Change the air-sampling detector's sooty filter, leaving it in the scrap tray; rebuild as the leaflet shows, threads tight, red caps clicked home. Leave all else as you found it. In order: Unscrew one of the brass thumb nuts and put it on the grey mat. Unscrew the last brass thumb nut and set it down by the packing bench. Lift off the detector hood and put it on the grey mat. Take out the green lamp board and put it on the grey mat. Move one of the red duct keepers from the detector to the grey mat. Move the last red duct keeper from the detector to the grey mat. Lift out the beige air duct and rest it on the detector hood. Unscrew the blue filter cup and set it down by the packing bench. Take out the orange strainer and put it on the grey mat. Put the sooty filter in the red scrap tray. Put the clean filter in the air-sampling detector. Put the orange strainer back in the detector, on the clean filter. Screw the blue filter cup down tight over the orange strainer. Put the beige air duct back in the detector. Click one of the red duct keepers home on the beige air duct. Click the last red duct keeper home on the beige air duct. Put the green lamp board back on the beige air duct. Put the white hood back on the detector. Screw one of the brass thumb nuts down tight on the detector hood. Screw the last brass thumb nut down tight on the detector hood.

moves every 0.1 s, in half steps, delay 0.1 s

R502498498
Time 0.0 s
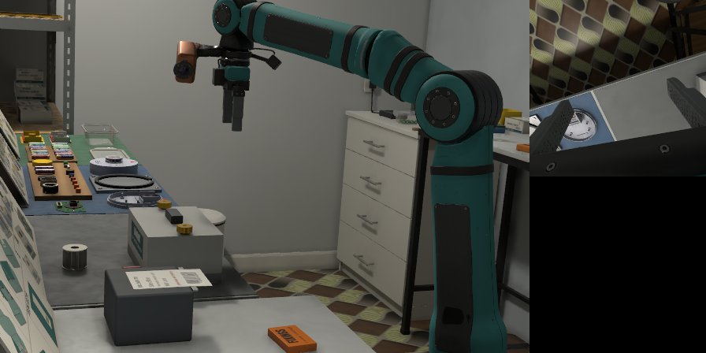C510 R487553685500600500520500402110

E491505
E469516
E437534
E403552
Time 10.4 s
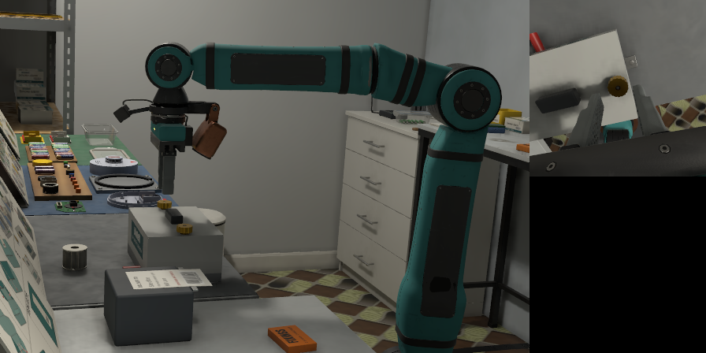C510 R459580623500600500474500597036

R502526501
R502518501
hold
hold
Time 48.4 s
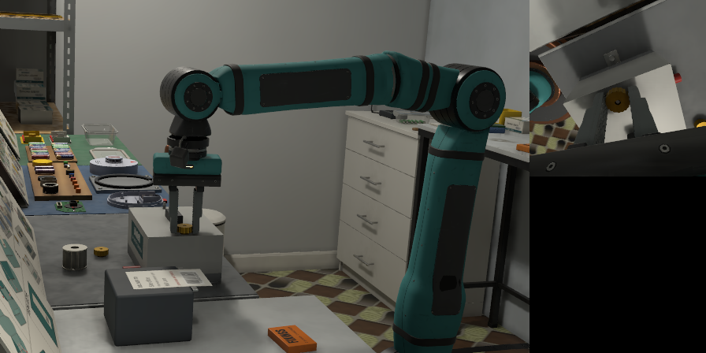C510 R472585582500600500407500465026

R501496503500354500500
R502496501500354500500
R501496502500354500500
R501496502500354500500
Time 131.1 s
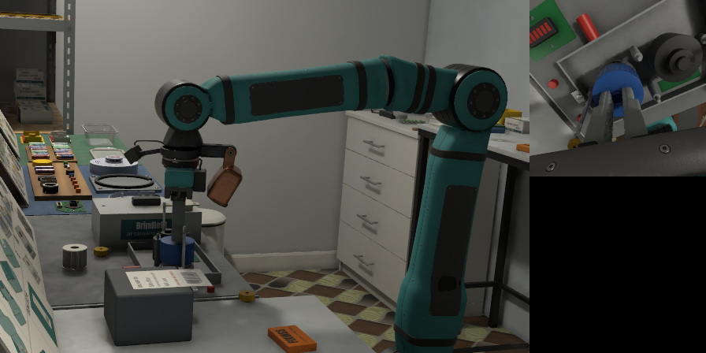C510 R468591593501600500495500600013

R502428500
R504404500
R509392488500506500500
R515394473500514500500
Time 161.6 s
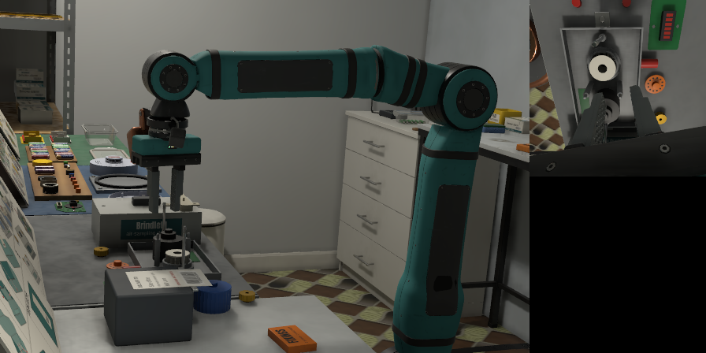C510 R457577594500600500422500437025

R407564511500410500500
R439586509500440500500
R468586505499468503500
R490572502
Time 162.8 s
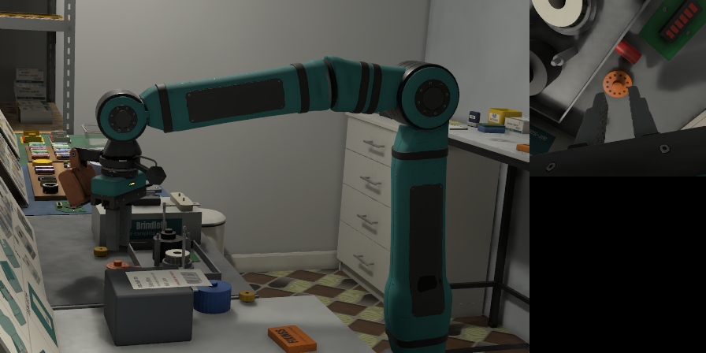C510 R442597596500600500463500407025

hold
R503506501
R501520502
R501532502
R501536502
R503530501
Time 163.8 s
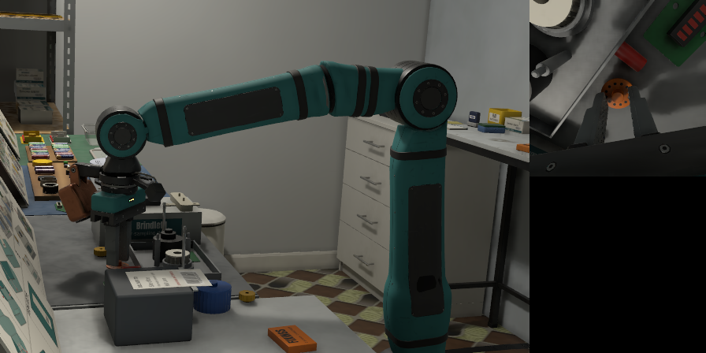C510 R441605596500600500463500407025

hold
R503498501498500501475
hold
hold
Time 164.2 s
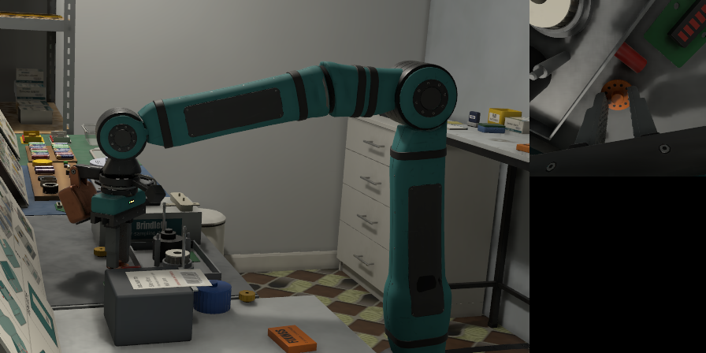C510 R442605596500600500463500407013

hold
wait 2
R500480500
R500460500
R500426500
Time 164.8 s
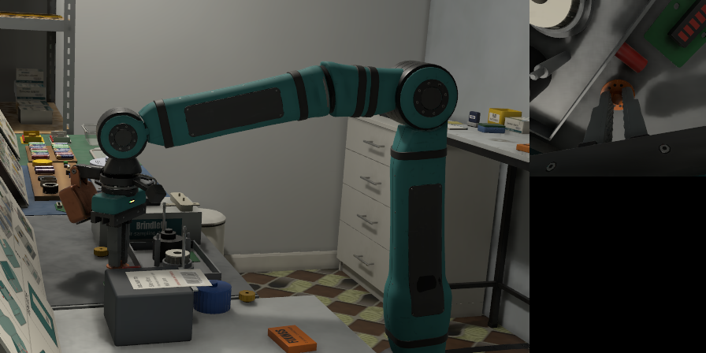C510 R441604596500600499463499407013

R503402501
R509382501500502500500
R519376499500506500500
R547386494500518500500
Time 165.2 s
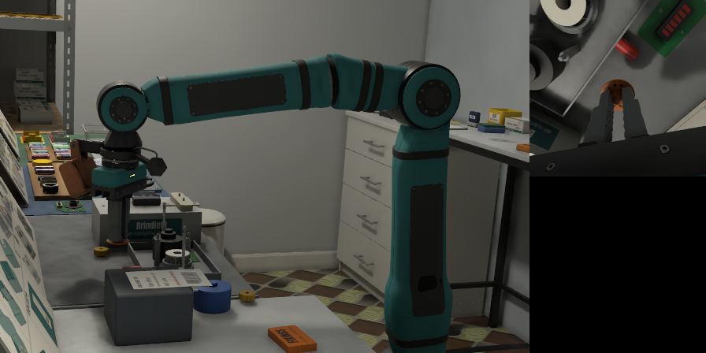C510 R442589596500600499463499407013

R579408492500532500500
R606446489500544500500
R619486488500548500500
R607530489499544498500
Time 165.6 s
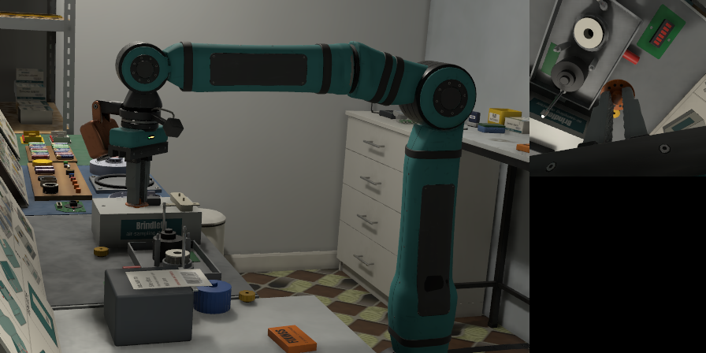C510 R454575595499600500447499415013

R586562492501534497500
R555576495500522497500
R530574498500512500500
R513558499
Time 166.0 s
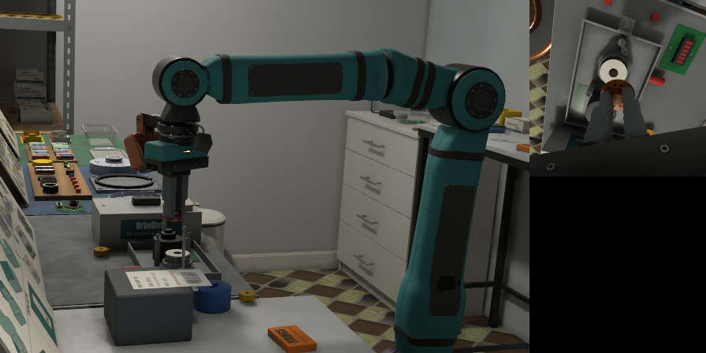C510 R467584593500600500432500427013

R506544500
R503528500
R503518500
R501508501
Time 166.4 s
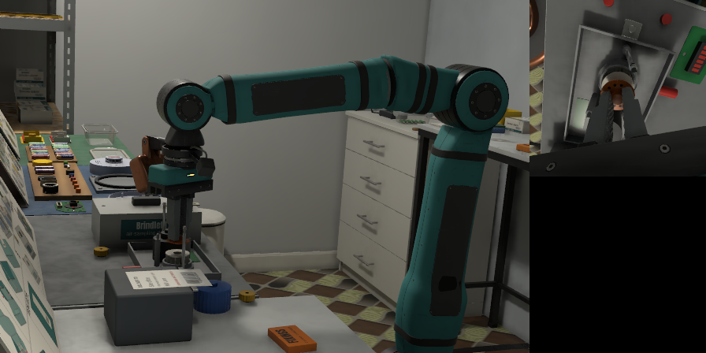C510 R468592593500600500431500428013

hold
hold
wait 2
R501502499
R501504499
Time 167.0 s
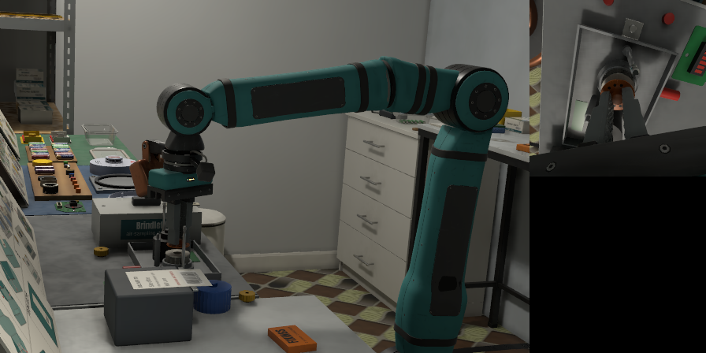C510 R468593593500600500431499428013

R501508499
R501508501
R501510501
R501510501
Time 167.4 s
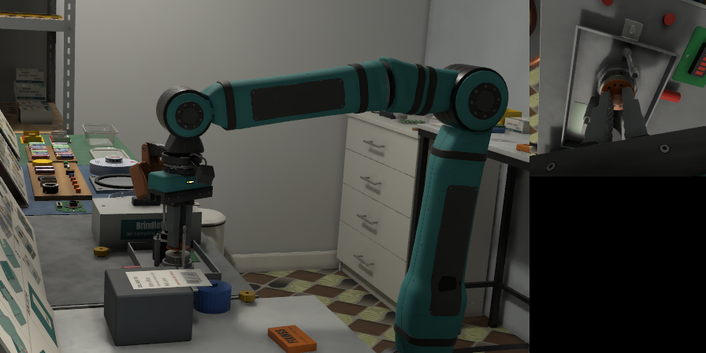C510 R468594593500600500431499428013

R503510500
R503508500
R503508500
R501508501
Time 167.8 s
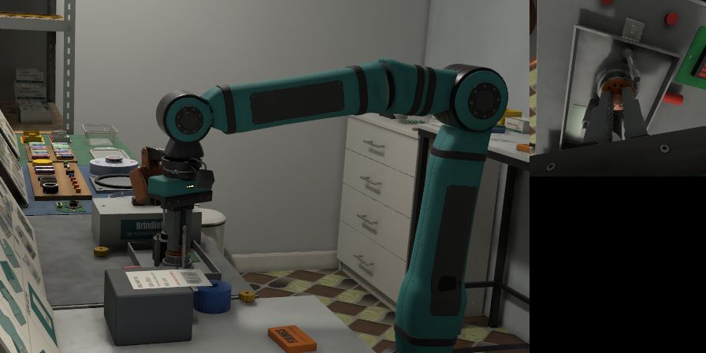C510 R468596593500600500431500428013

R501506501
R501498501
hold
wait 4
R503498500500500500513
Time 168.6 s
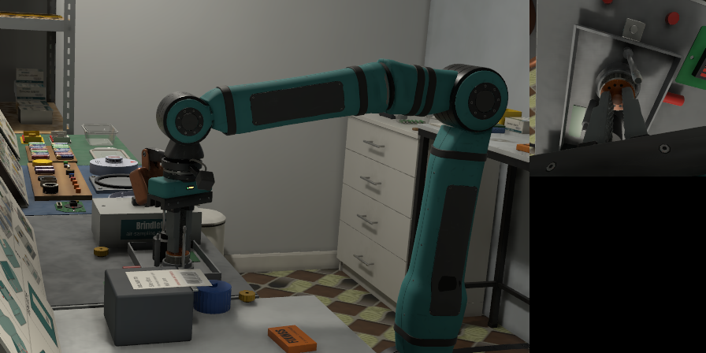C510 R468597593500600500431500428013

hold
hold
R500498500
hold
hold
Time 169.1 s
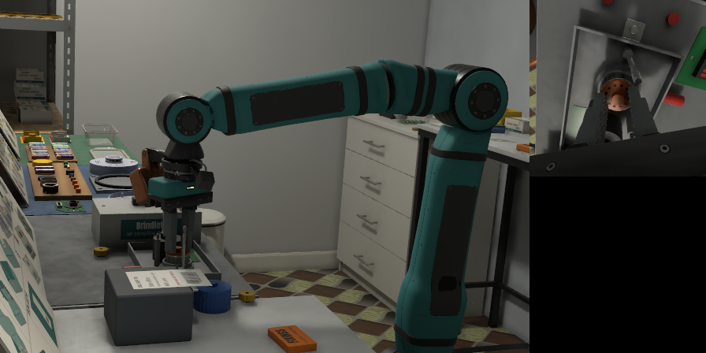C510 R468597593500600500431500428026

hold
R503494500
R503480500
R503462500500498500500
R504432496500492500500
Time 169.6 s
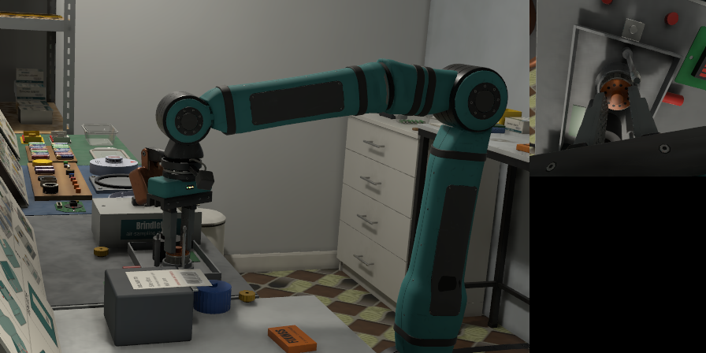C510 R468595593500600500431500428026

R509410489500478500500
R517402471500452500500
R524412452500424500500
R532440437500402500500
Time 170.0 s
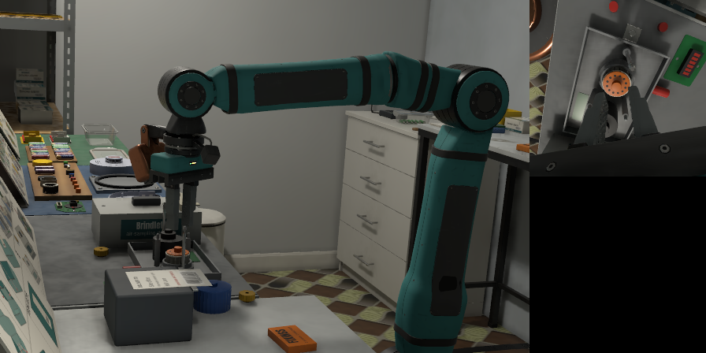C510 R469582590500600500443500418026

R537468429500390500500
R537488428500386500500
R538496427500384500500
R537498427500384500500
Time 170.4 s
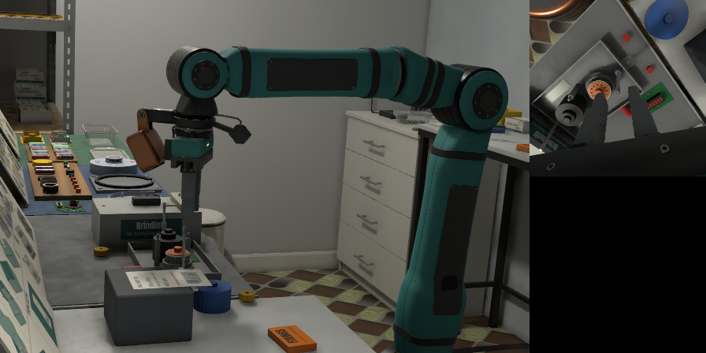C510 R475576579500600500501500400026

R537500427500384500500
R536500429501386498500
R536506431499388497500
R535524434498394499500
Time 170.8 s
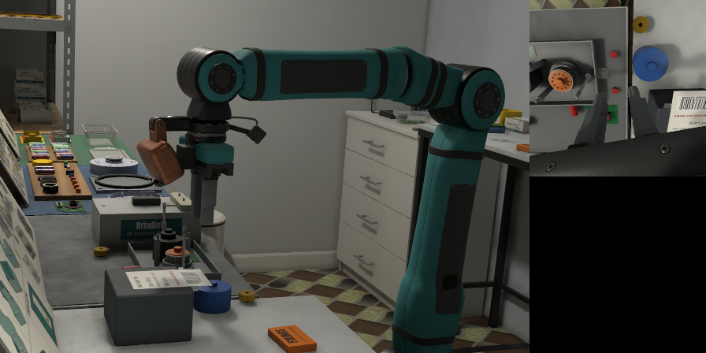C510 R481576567500600501562501422026

R530546441499406499500
R522562457499432498500
R514566476499458498500
R508556490
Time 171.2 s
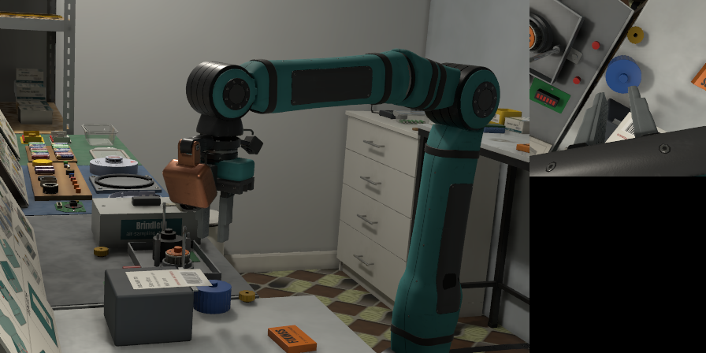C510 R485583558500600501592500461026

R505542496498492501500
R504528499
R502518499
R503510501
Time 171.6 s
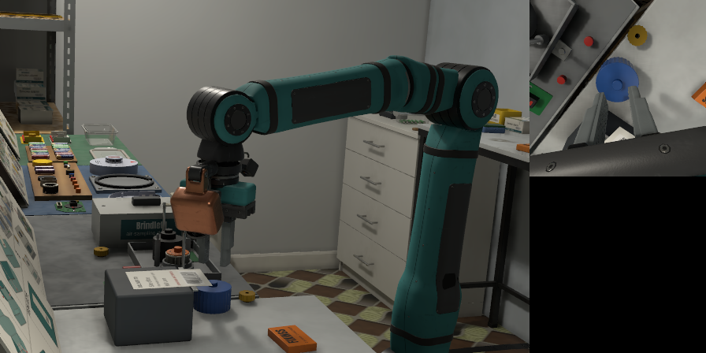C510 R486591557500600500594500467026

hold
hold
R501498502
hold
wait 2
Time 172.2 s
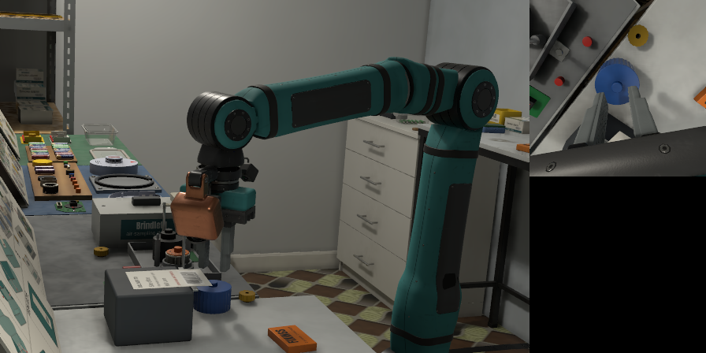C510 R486592557500600500594500467026

R503510501
R501524502
R501532502
R501530502
R503522501
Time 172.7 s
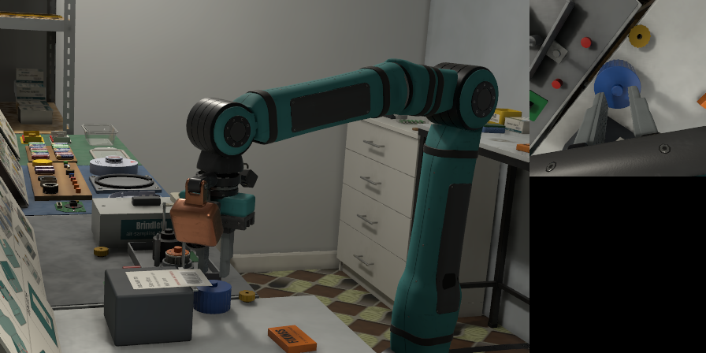C510 R485596557500600500594500467026

R503514501
hold
R501502502
hold
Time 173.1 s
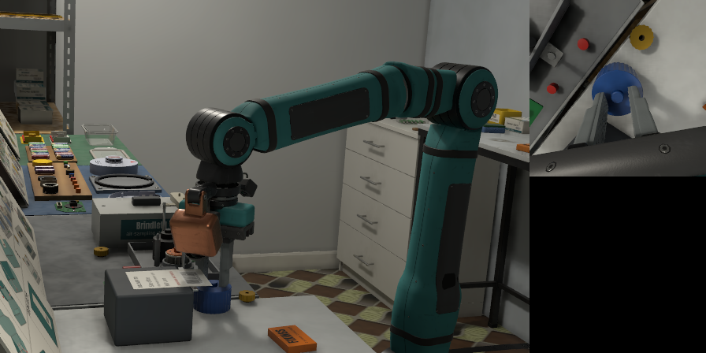C510 R486598557500600500594500467026

R501498502500500500475
hold
hold
R503498501
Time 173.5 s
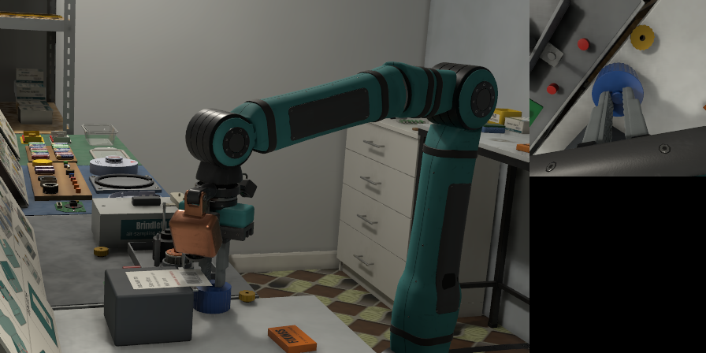C510 R485598557500600500594500467013

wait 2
R503480501
R503458501
R501426502
R501400502
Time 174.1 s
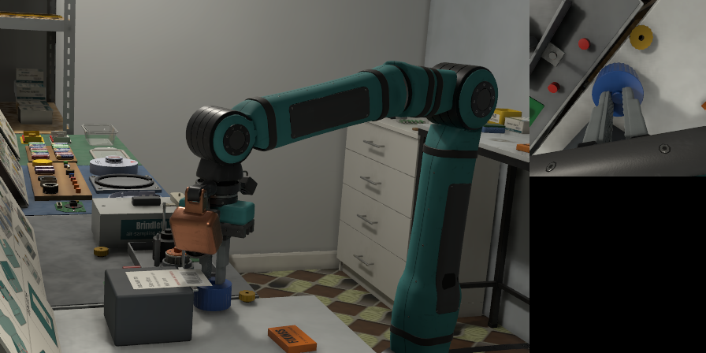C510 R486595557500600500594500467013

R498380507500492500500
R495372517500478500500
R486386534500448500500
R477408553500420500500
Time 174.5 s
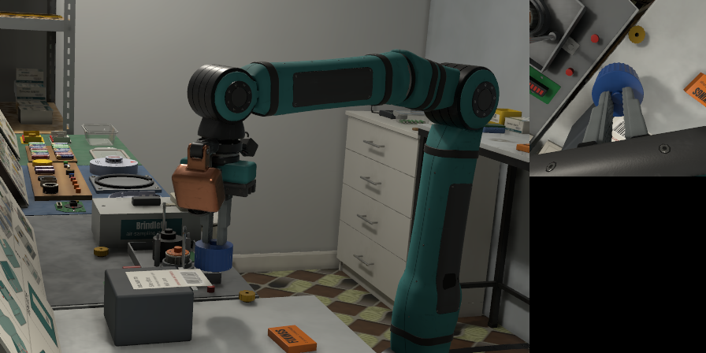C510 R485576558500600500596500473013

R470442566500398500500
R468468574502388500500
R466488577502384500500
R465494576502382500500
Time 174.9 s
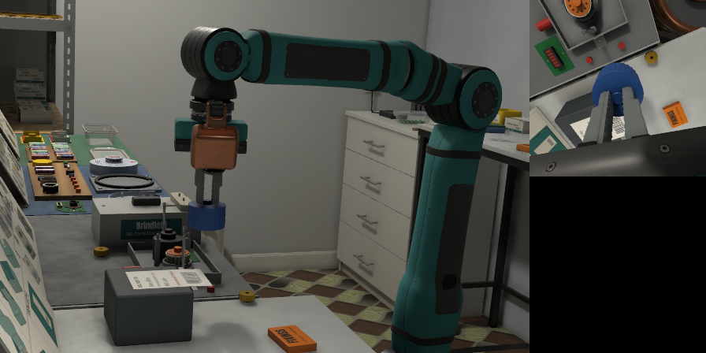C510 R480567568500600499596500529013

R465498577502382501500
R465498577502382501500
R467500577502382501500
R467506576500384500500
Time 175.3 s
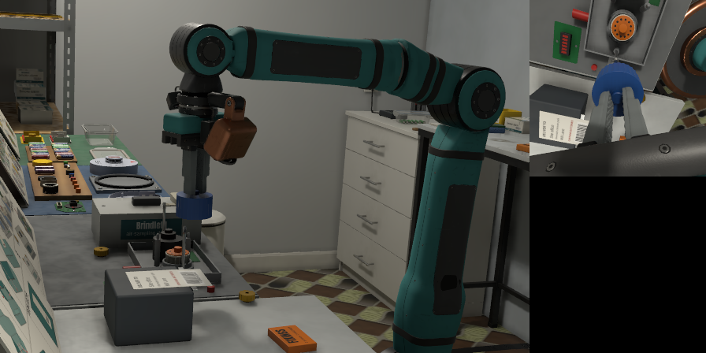C510 R474567581500600500557500582013

R470530568500394500500
R474554556503412501500
R483572538502440502500
R493574521
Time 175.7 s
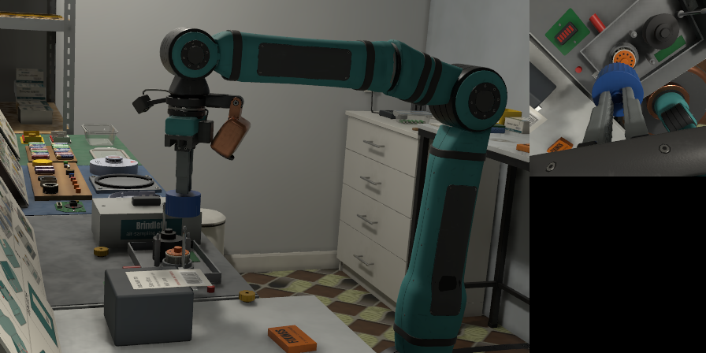C510 R469572592500600500502500600013

R500562510
R502546504500496500500
R502530502
R502520500
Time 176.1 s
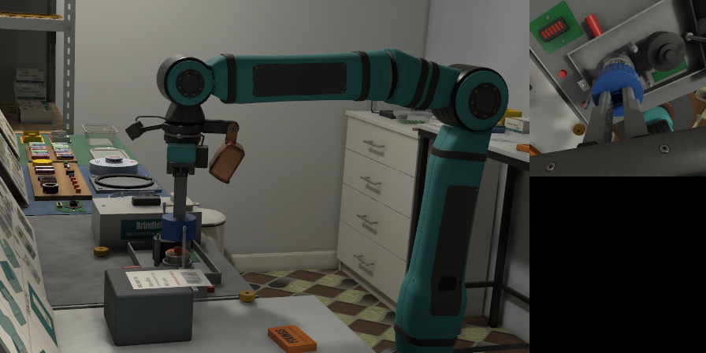C510 R468582593500600500493500600013

hold
hold
hold
hold
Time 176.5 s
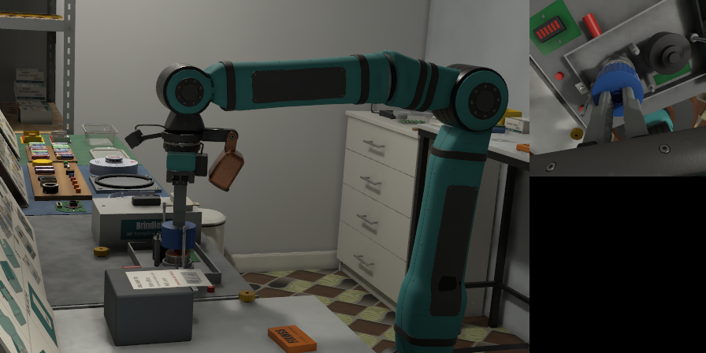C510 R468584593500600500493500600013

R502510500
R502520500
R502526500
R502524500
R502518500
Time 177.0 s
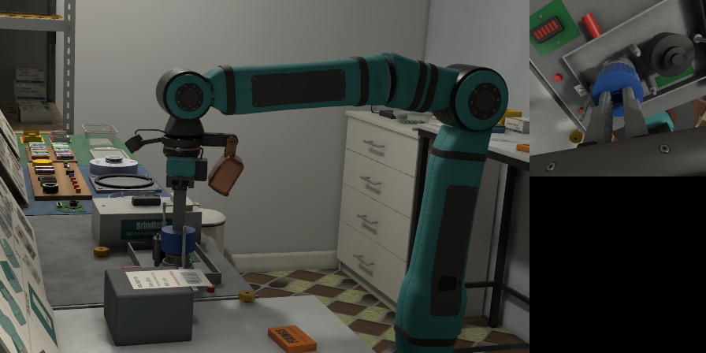C510 R468588593500600500493500600013

R500514500
hold
hold
hold
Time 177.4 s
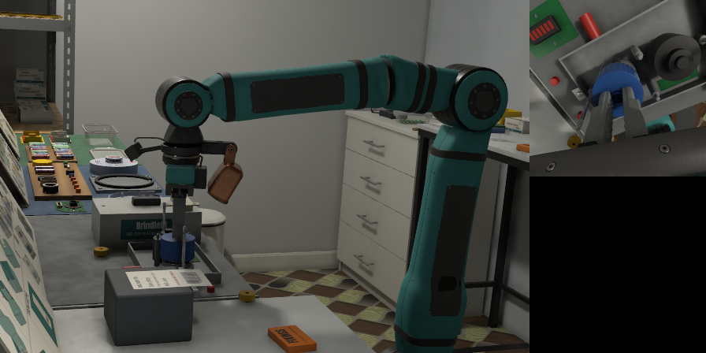C510 R468590593500600500493500600013

hold
R504500500
R504504500
R504508500
R502510502
R502510502
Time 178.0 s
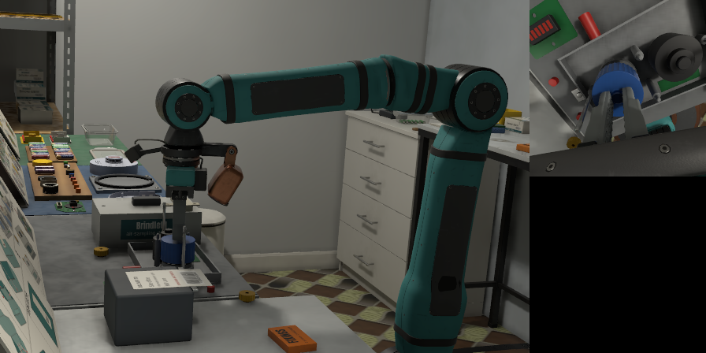C510 R468591593500600500493500600013

hold
R502498500
hold
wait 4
R502498500500546502500
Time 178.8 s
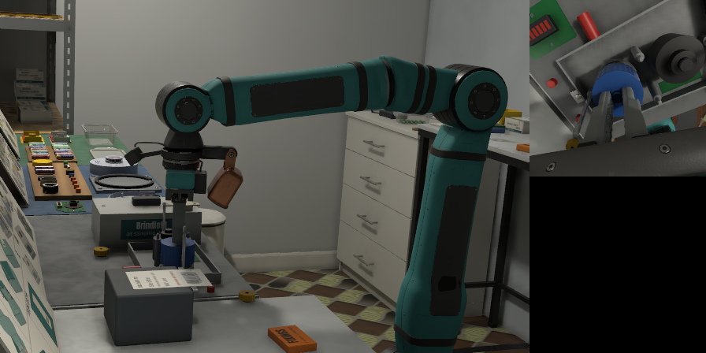C510 R468592593500600500493500600013

R502498500500592502500
R502498500500630500500
R502498502500642500500
R503498501500646500500
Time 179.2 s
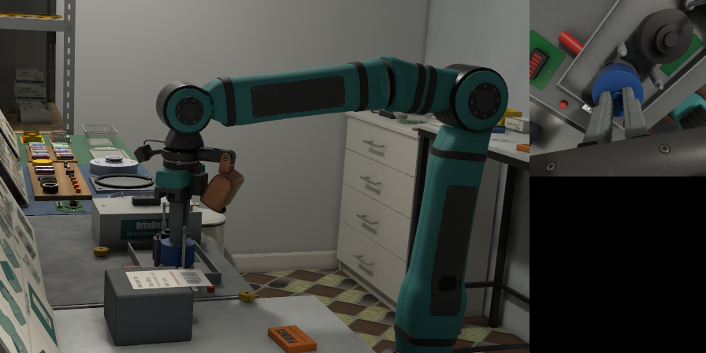C510 R468592593500600500550500586013

R503498501500646500500
R501498501500646500500
R502498501500646500500
R502498501500646500500
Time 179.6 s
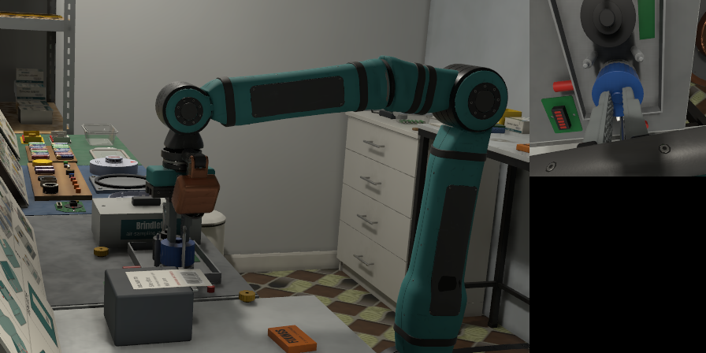C510 R468592593500600500598500521013

R502498500500646500500
R502498500500646500500
R502498502500646500500
R503498501500646500500
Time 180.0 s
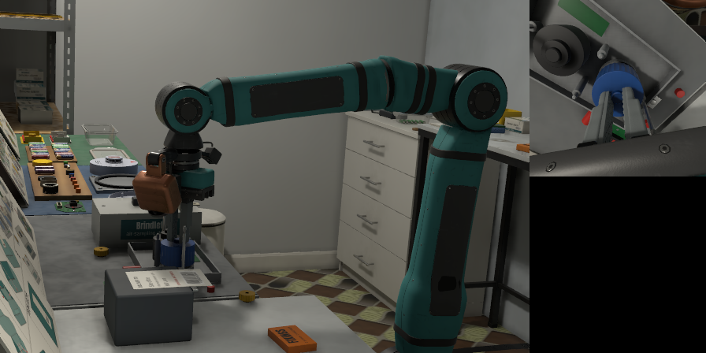C510 R468592593500600500581500442013

R503498500500646500500
R503498500500646500500
R502498501500646500500
R502498501500648500500
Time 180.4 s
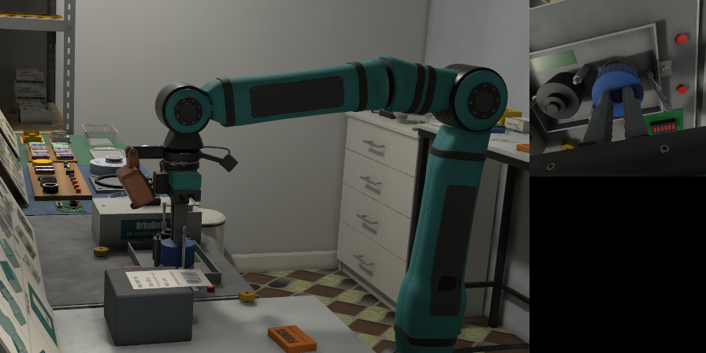C510 R468592593500600500511500401013

R502498500500648500500
R502498500500646500500
R503498501500646500500
R503498501500646500500
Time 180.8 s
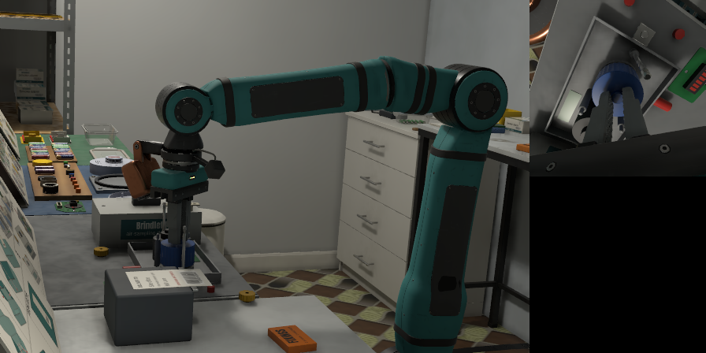C510 R468593593500600500434500425013

R503500500500646500500
R503500500500646500500
R502500501500646500500
R502500500500646500500
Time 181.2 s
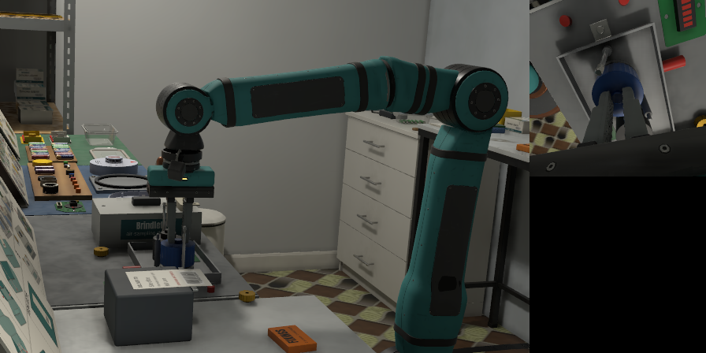C510 R468593593500600500400500499013

R502500500500646500500
R502500500500646500500
R503500501500640500500
R503500500500602500500
